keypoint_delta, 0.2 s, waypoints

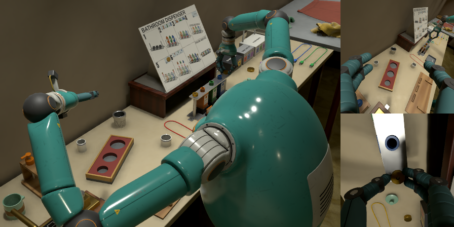R 275 839 1685, 1 100 1, -75 0 67, 22, tips 0 -20 145, 12 17 146, -12 20 146. L -272 565 961, 11 40 91, 98 -20 -3, 95, tips 0 58 146, 12 -54 147, -12 -54 147. Base. Camera 969, 0 54 84, 100 0 0

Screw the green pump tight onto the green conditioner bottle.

R501500500509500493492501508t500495500i500509501m500503501 L501495517446531507485540456t500494500i500511500m500511500 B500500500
